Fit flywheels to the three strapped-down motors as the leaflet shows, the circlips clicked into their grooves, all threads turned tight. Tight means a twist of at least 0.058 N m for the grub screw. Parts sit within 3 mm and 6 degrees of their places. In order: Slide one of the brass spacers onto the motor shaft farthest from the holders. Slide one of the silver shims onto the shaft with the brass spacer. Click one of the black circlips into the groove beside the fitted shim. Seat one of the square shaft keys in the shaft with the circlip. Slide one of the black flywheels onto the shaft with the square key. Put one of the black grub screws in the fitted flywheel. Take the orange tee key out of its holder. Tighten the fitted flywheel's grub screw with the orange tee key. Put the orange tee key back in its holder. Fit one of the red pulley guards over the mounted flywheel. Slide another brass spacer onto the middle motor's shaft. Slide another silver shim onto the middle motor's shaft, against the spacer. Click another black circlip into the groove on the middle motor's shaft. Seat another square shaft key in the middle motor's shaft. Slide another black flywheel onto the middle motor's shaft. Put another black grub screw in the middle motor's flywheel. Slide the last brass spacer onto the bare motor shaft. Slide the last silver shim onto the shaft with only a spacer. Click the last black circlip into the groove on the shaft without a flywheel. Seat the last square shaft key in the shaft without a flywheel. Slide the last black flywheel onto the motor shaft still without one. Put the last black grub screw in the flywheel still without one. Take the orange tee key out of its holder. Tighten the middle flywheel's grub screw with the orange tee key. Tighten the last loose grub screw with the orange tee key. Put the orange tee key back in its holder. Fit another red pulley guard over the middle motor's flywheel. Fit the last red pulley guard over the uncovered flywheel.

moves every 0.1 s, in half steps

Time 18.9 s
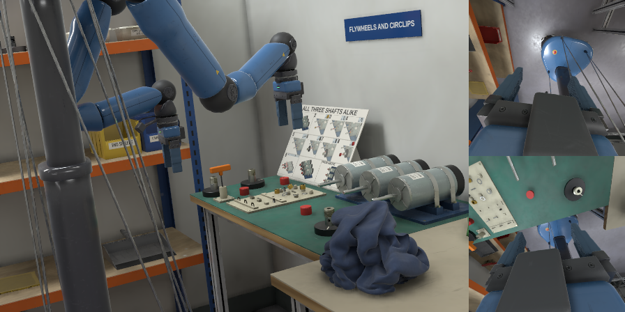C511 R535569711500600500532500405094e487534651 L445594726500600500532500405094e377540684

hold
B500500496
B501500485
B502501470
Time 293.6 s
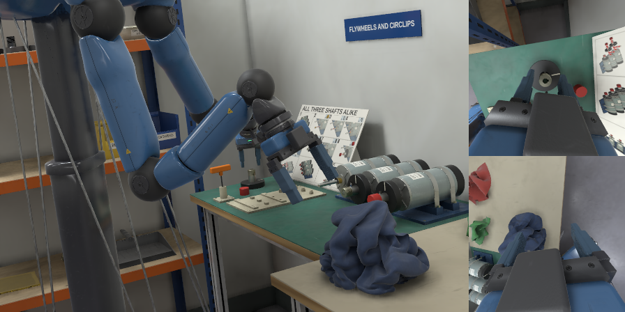C511 R532579556541590483423524440094e447571590 L504621845497594534600500509050e472554754

hold
hold
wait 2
L502514498500496502500
L502528498498494502500
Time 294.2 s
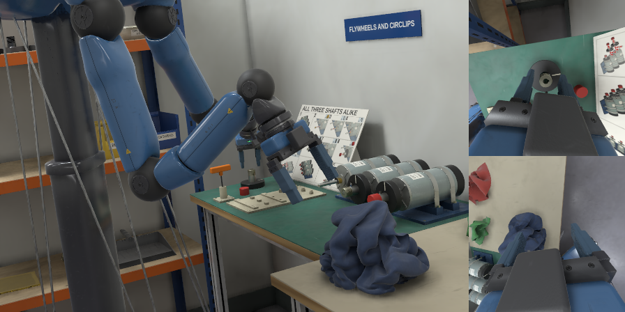C511 R532579556541590483423524440094e447571590 L504622845496594534599500511050e473554754

L502538500
L500544500
L500540500
L500530500
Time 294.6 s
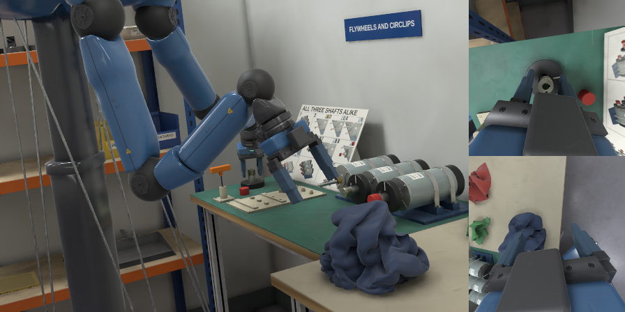C511 R532579556541590483423524440094e447571590 L504631845495594533599501512050e474551757

L500522498
L500514500
L500506500
hold
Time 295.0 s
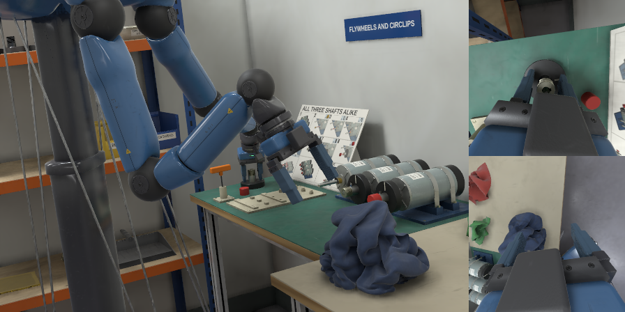C511 R532579556541590483423524440094e447571590 L504635845495594533599501512050e475550759

L500500500500500500460
L500500500500500500460
L500500500500500500460
hold
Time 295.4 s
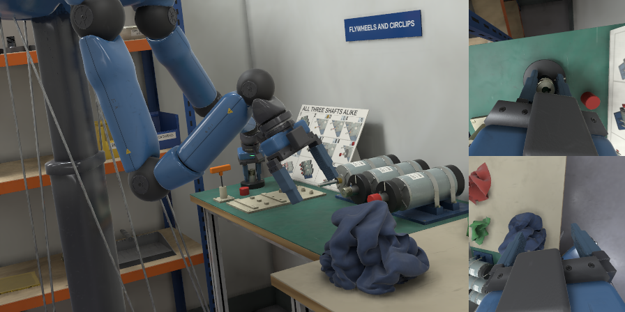C511 R532579556541590483423524440094e447571590 L504635845495594533599501512031e475550759

L498500500500500500463
hold
hold
hold
L504480498502502502500
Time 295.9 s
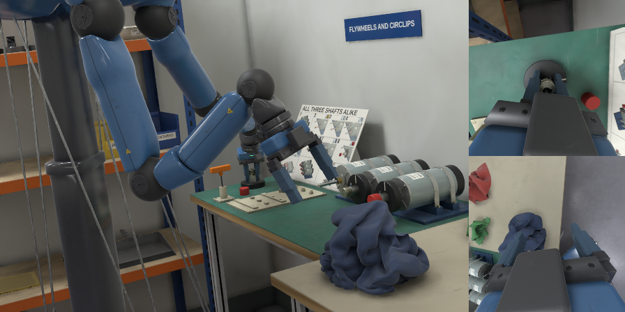C511 R532579556541590483423524440094e447571590 L504635845496594533599500512029e475550759

L512460494504510506500
L532442489510530514500
L547432474515548524500
L549442462517558533500
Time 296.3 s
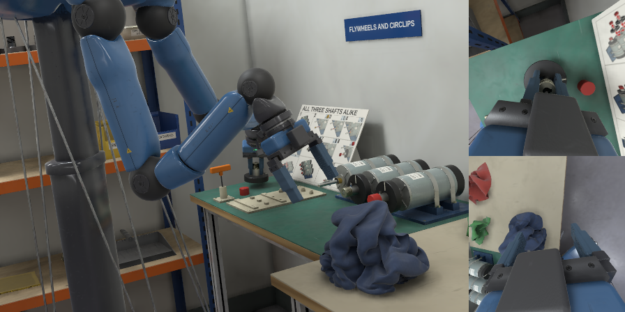C511 R532579557541590483423523440094e447571590 L510627842493592540599511491029e475556750

L547458456517562537500
L540472455515560540500
L536476455513560542500
L530480453513558544500
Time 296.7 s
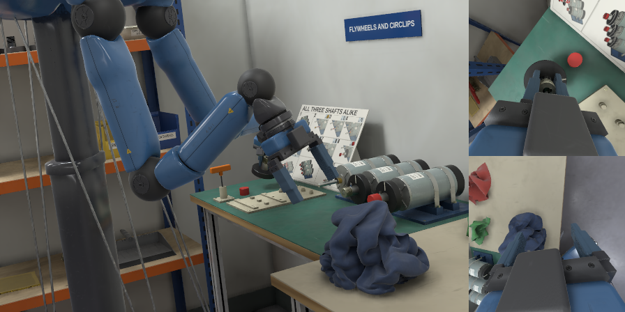C511 R532579556540590483423523440094e447571590 L519621832489583554576542451029e476562738

L526480451514556546500
L524480449512554548500
L522480447512552548500
L518482447512552550500
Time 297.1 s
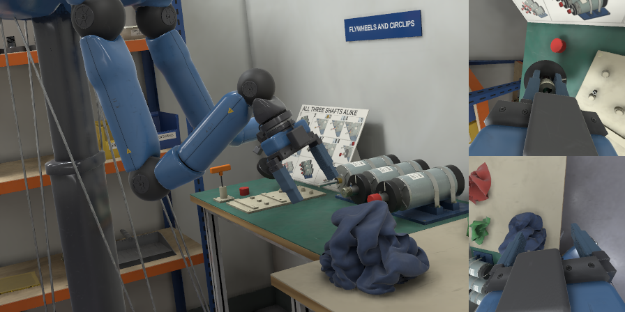C511 R532579556541590483423523440094e447571590 L525618821486573567530567432029e475566728

L516482449512552552500
L514482451514550554500
L512484450514548554500
L510484448514546556500
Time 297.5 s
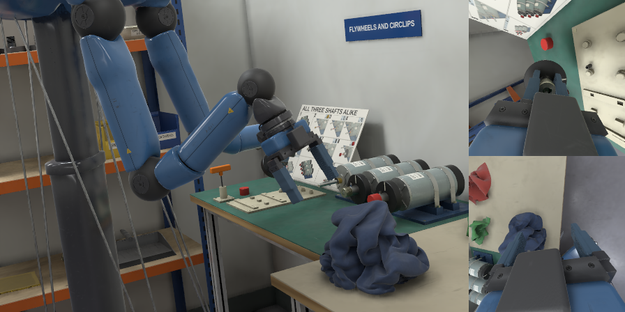C511 R532579556540590483423523440094e447571590 L529616810488561578474574438029e471569719

L510484448514544558500
L510484450516542557500
L510484450518542557500
L508482450518542559500
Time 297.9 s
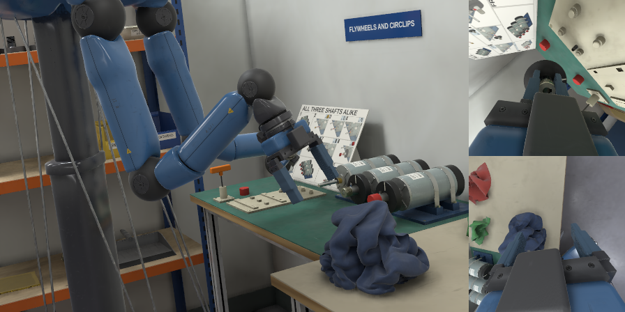C511 R532579556540590483423524440094e447571590 L531614799492547588426556463029e466571712

L506484450518540559500
L506484450520538559500
L508486448522536559500
L508486448524534561500
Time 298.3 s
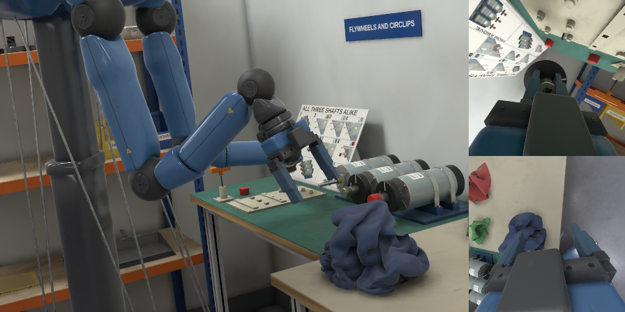C511 R532579556541590483423524440094e447571590 L533612788501533594402518495029e460572707

L506488448526534561500
L506488448526534559500
L506490446528532559500
L506490446532530559500
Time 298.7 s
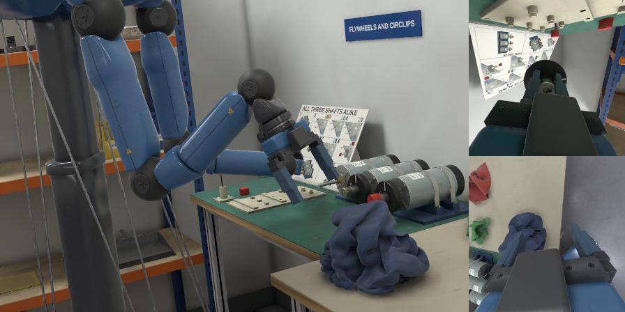C511 R532579556540590483423524440094e447571590 L535611776514518597407470519029e453573704

L506492446532528559500
L506494444534528559500
L506496442536528557500
L504502442538526557500
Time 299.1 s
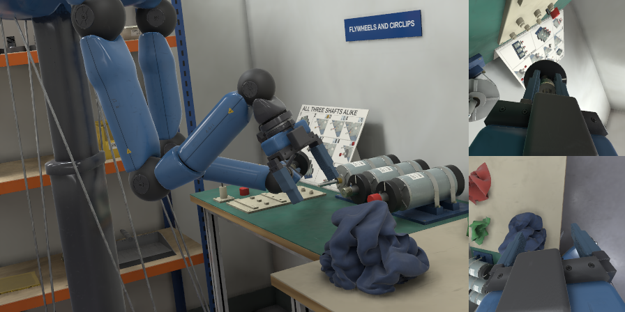C511 R532579556540590483423524440094e447571590 L537611763531505595437426524029e447573703

L504504442540526555500
L504506440542526553500
L504510438544526553500
L502516438546526551500
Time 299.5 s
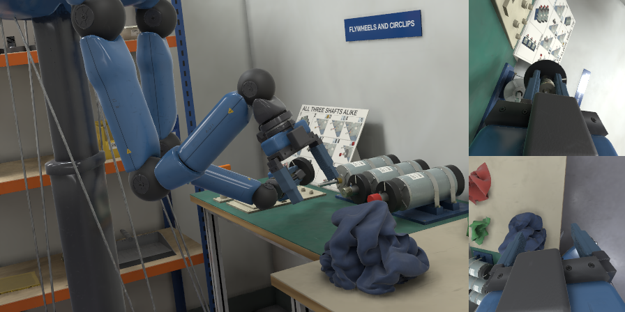C511 R532579556541590483423524440094e447571590 L539614749551494586479402506029e442573704

L504518440548526546500
L504522448541522541500
L509522460535518533500
L517514479525512521500
